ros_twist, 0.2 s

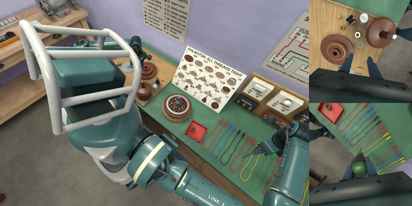R 401 -508 272, 0 0 -100, 89 -46 0, 29. L 449 299 178, 0 0 -100, -100 -6 0, 41. Base. Camera -10 -288 928, 36 37 -85, 67 -74 -3

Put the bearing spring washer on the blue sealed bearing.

right_twist: {linear: {x: 0.000, y: 0.000, z: 0.000}, angular: {x: 0.00, y: 0.00, z: 0.00}}
right_gripper: {position: 0.000}
left_twist: {linear: {x: -0.003, y: 0.011, z: -0.223}, angular: {x: -0.01, y: 0.00, z: -0.19}}
left_gripper: {position: 0.041}
cmd_vel: {linear: {x: 0.000, y: 0.000}, angular: {z: 0.00}}
